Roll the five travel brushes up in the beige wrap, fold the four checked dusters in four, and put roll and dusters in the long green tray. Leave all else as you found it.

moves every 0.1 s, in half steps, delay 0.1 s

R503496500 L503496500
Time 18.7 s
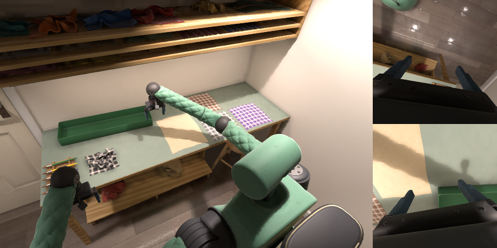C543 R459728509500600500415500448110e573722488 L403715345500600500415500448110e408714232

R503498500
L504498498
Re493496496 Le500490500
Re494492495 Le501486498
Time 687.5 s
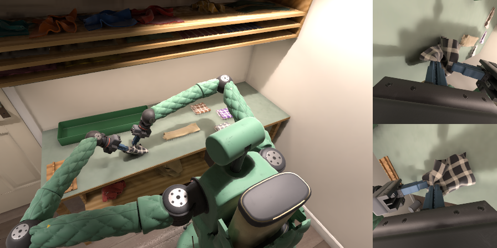C543 R430739457452585477576553537002e569666520 L420746452564571530564429530002e371701310

R500498500500500500500 L501498498500498500500
hold
L503496500
hold
R503492500 L504492501
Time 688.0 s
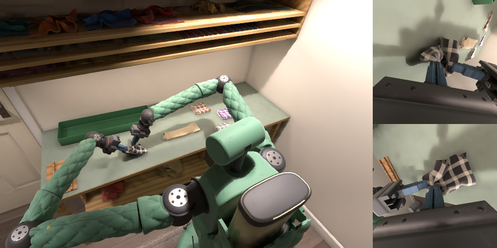C543 R429740457452585477576553537002e568666520 L419746452563571531564429531002e372701309

R504484501498500506500 L506478502499500502500
R506478505497500510500 L508466507497500503500
R508474509495500512500 L508458509
R511468512494500510500 L505454510499500504500
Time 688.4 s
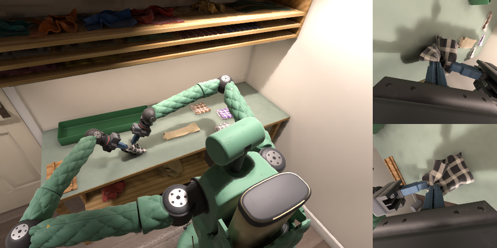C543 R429737457449583476574556536002e571667521 L420742453563572531564430532002e371701310

R515464516494504510500e528508511 L501446508499496504500
R521462521497508510500 L496444507499492502500
R527460523497510510500 L493444508499490502500
R526466525496514507500 L493454508497486503500
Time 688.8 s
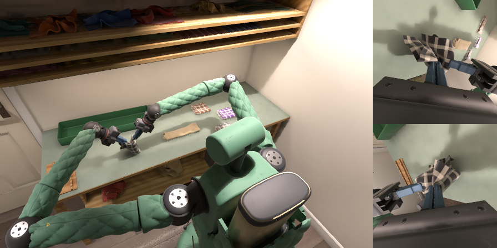C543 R432730461442577474571563532002e579666523 L420732455560573532565432534002e371699312

R520480517497522500500 L495472506496476505500
R512488510500530494500e496448483 L496486502495470506500
R510490506502532491500 L494492498493466505500
R513492506502532491500 L494494498493466505500
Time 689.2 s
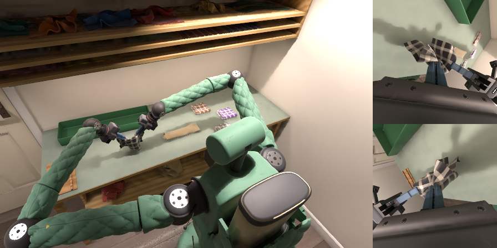C543 R436725466438577485575564516002e585658522 L418725456550577540559436549002e371697311

R512496508501534490500 L497494500495468506500
R512496508501534490500 L497494503493468508500e501488498
R510496506502534491500e473462477 L496494499492468506500
R509494505501532493500e471464475 L496494499492468506500
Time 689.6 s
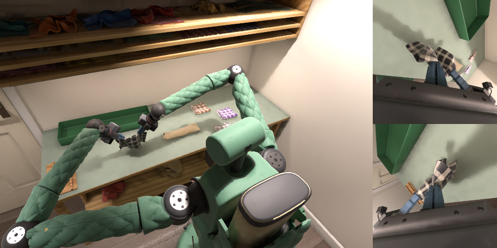C543 R438725467441581499581559499002e582648517 L416725456538580546549440563002e372696308

R507494504499532492500 L497496497493466508500
R507496504499532489500 L497496497492466506500
R507496504498532487500 L497496497489468504500
R507496504495532488500 L498496499487470502500
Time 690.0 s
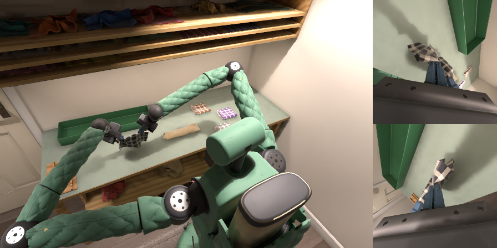C543 R439725468449585514582552476002e577640512 L415724456520585549531447579002e372695308

R507498501493530486500 L498496499485472503500
R506498502490528487500e465492483 L498496499482472503500
R504496501489528485500 L498496499480470502500
R504496501492528485500 L500498500482472500500
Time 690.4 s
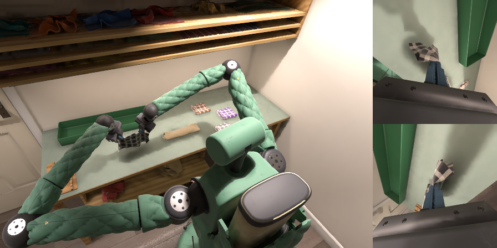C543 R440725469462591518579542455002e572635508 L414724456509591541513458590002e371692314

R503496503492530485500 L499498502483472501500
R503498503489530485500 L499496502482470503500
R505498504489528485500 L498496499482472500500
R506496502490528487500 L500496500482472500500
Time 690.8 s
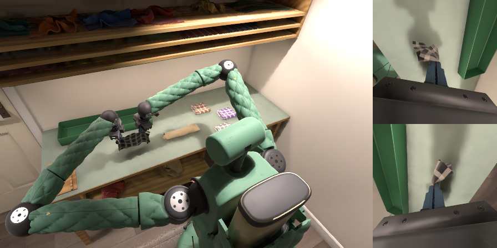C543 R440725470477596518570529435002e566634505 L413724456500595530492470595002e370690322

R504496501490530487500e468506488 L500496500483470501500
R504496501489530485500 L500496500482472500500
R504496501485526484500 L500496497479474497500
R504498501480524486500 L500496497477474493500
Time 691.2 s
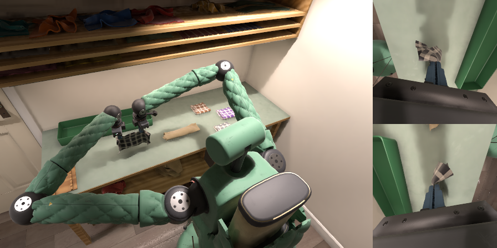C543 R441724470491599513557516419002e562634503 L412724456496599516472484595002e369687331

R506498502481524489500e482528508 L501496498478476492500
R506496500484520491500 L501496498481480494500
R504496498491510495500 L503496497489490498500
R504498498497502497500
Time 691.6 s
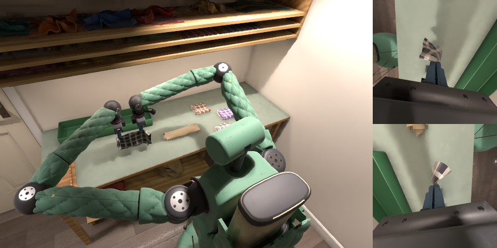C543 R441725471500600500544500410002e560638505 L412724456500600501457499590002e369684339

hold
hold
hold
hold
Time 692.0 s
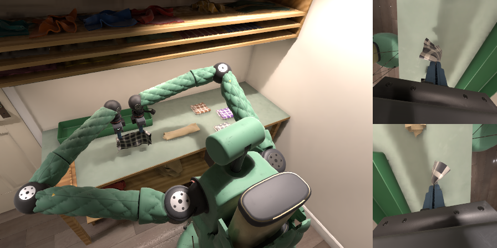C543 R441725470500600499544499410002e559639505 L412724456500600500456500590002e369684339

hold
hold
hold
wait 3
R483496501510492506500 L480498499510508503500
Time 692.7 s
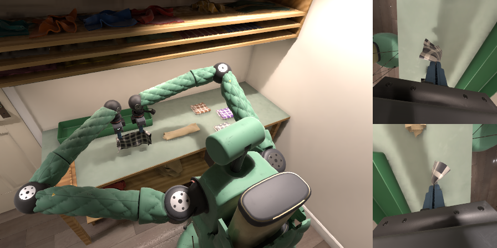C543 R441725470500600499544499410002e559639505 L412724456500600500456500590002e369684339

R462498499519482511500 L460498497520518507500
R449498495521480513500e454496474 L450498494523520510500
R444498494522478514500e452498472 L444498494523522510500
R450498497520478514500e460504479 L450498497522522508500
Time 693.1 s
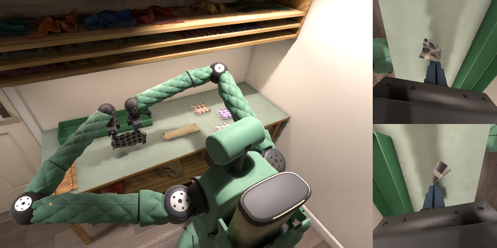C543 R432725470492599511554514417002e554637501 L403725456496599514468486594002e369687331

R456500499517476514500e466508484 L457498500520524507500
R462498499514474515500e475514492 L463498500519526506500
R464500496511472515500e480520499 L466500497517528502500
R467500495510470513500e483522504 L467502495517528499500
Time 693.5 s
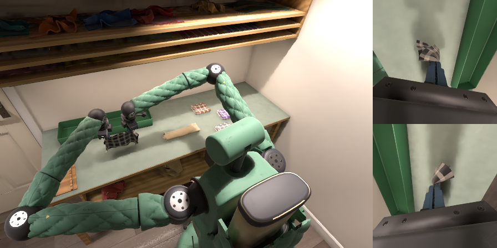C543 R422726470480596520566528430002e549637498 L394725456497596529486471595002e370691320

R467500495510470513500e485524505 L469500497517528499500
R470502495510472513500e486526507 L471500497516528500500
R474502496510472513500e489528509 L474502496516528500500
R474500496510470513500e491528511 L476500498516528500500
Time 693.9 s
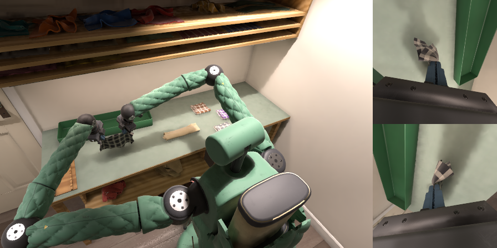C543 R414727469467592520576539448002e547639499 L387726455505592539506460592002e372694311

R474500496510470513500e492528512 L480500499516530500500
R477500496510470513500e495528512 L484498500516530500500
R479500497508470515500e495532515 L487500500516530500500
R481500497505470512500e497538519 L493500502511530499500
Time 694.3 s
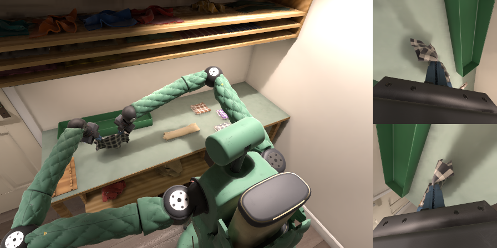C543 R408728468454587517581549468002e548643501 L382727455516587547525450583002e373696305

R481498497502468510500e497544521 L497498503510530498500
R484498497501468508500e499548523 L499498504508532497500
R487498497501468508500e499550523 L499498504505530497500
R487498497501468508500e499554523 L500496503504530495500
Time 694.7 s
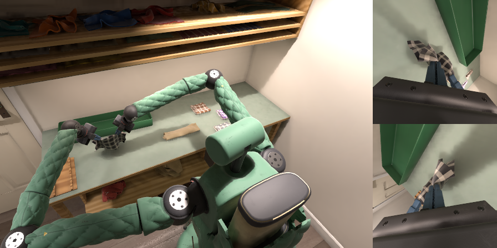C543 R404728468445583507583555488002e549649505 L381728456529583548542444572002e373697304

R488498495499468507500e496560523 L502496501505532494500
R488498495499468507500e496564523 L502498501507532495500
R488498495501468508500e496564520 L502498501505532497500
R490498494499468507500e494568519 L503498503505532497500
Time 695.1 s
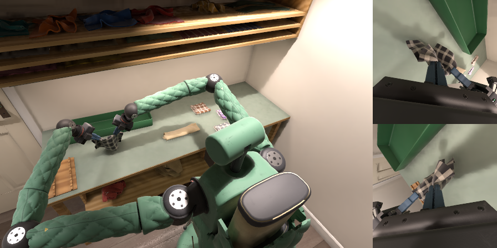C543 R401728467441581494581559505002e551659510 L380728457541580543554440560002e372697308

R488498495499470507500e487572515 L503498503505530497500
R485500493499470507500e482574511 L503500500504530495500
R485502490499472507500e481572507 L506502500504528495500
R482502487499476504500e474560499 L516504506503524497500
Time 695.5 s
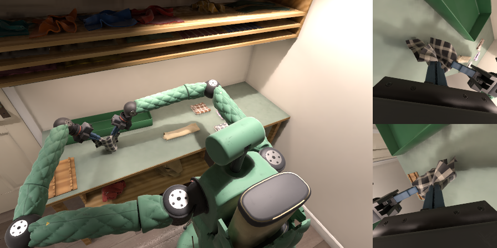C543 R397729466441578478573563526002e551671514 L380729457554577534565436541002e371697313

R480506486499482502500 L523504510500518500500
R488502490500490500500 L519502506499510502500
R500498497502498501500
hold
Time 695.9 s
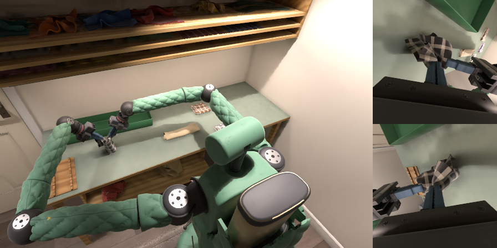C543 R393731464443577472569564533002e547679514 L383730459558577528569436534002e370697318

hold
hold
hold
hold
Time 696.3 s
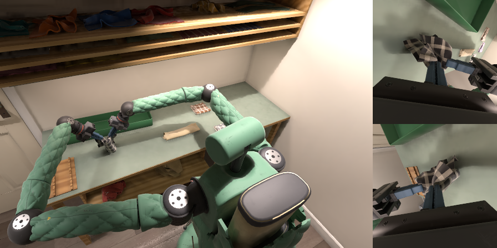C543 R394730464442577472569564533002e547679514 L384730459558577528569436534002e370697318

R511500502499500504500 L512500505
R520506507498500506500 L523504510
R528510513498500506500 L531508513
R531512513498498506500 L531508513
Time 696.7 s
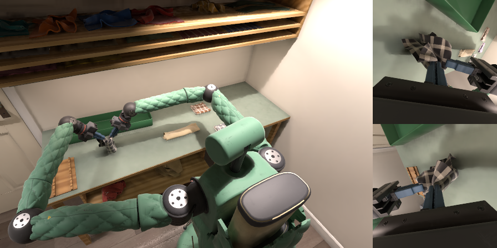C543 R396732465440575471567566533002e550680515 L387732460558577528569436534002e370697319

R531514513496498507500 L531508513502500501500e497496521
R531514513496500505500e524530515 L531508513500500503500
R532516515497500503500e521524513 L534508513498500506500
R534518513499500504500 L535508514496500507500
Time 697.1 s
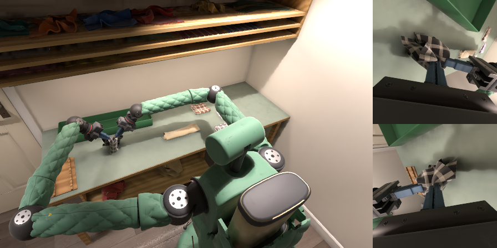C543 R403736468437572469565570531002e558685520 L393734464557578528570437534002e369696321

R535522514499500504500 L534510516496500507500
R534520516497500503500 L534510516498500509500
R532524515497500503500 L532510515498500509500
R534526513499500504500e526534512 L532510515496500507500
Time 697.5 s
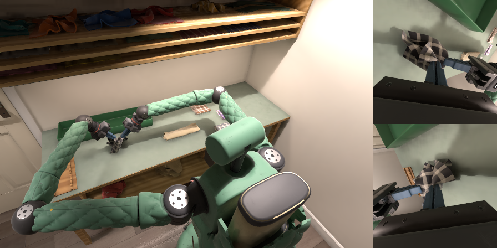C543 R410741472436570468563572530002e566689523 L400737467552582526573442536002e369696326

R532526515499500504500e525532511 L532512515496500507500
R532526515499500504500e523536510 L532514515496500507500
R528524511498500506500e522536508 L529512512496502507500
R523518510e516534506 L523508510496500507500
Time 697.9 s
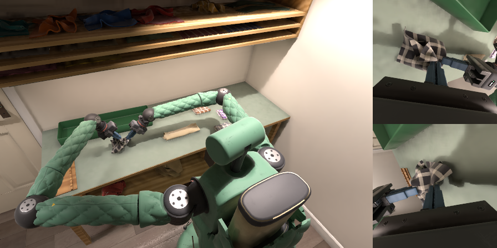C543 R416748475433567468560574529002e573694526 L407741470547585523576447537002e368696331

R515510505 L513502503e499494520
Le500492513
hold
hold
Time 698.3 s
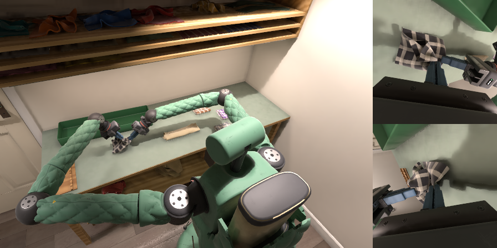C543 R418750476433566467560575529002e576696527 L409742471545586522578450538002e368695333

R503494500499500502500
hold
hold
L503496500
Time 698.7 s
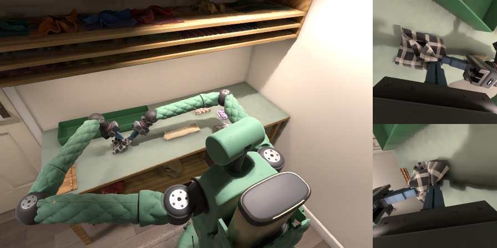C543 R419750476432566467559575528002e577697527 L409742471545586522577450538002e368695333

hold
R506502500 L507498501500502503500
R513508500500500503500 L513502500499502504500
R517514502499500504500 L517504502498500506500
R520516501 L520506501498500506500
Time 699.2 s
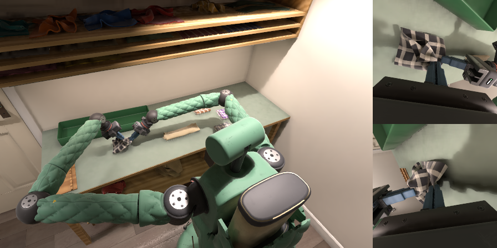C543 R420751476432565467559576528002e578697528 L410743472544587521579451538002e368695334

R518516500497500503500 L518506500498500506500
R518516500 L517504499498500506500
R517514499500500503500 L517504499497500503500
R517510499 L517504499497500503500
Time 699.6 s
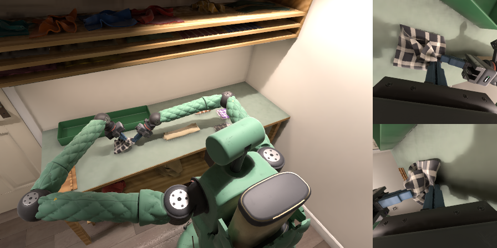C543 R424756477430563466557577527002e582702529 L414745472540589520581455539002e368694336

R517508496499500502500 L515502497
R517508496 L517502496
R515508495500498503500 L517502496499500502500
R512504495 L514500496
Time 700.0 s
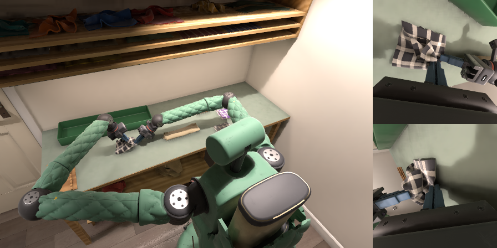C543 R427758476430563466556578527002e585704529 L417746471539590519581456539002e368695337

R508500497499500502500 L510498498500500503500
R504498498 L504498498
hold
hold
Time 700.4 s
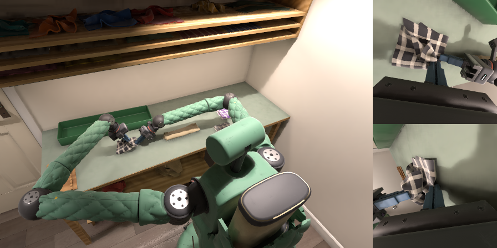C543 R428759476429562465556579527002e587705530 L418747471538590519581457539002e368694338

R504496498502500501514
R506494500500500500510e496504499
R506492500500500500500
R507492501
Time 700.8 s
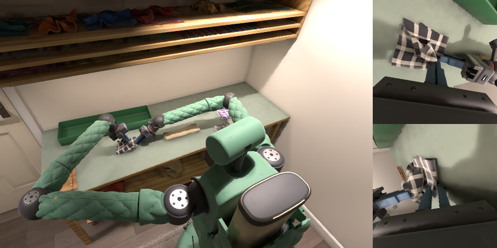C543 R428759476429562465556579527016e587704530 L418747471538590519581457539002e368694338

R512488505
R518482507501500498503
R528474511503500497500
R535470514502500494506 L503496500499500502500
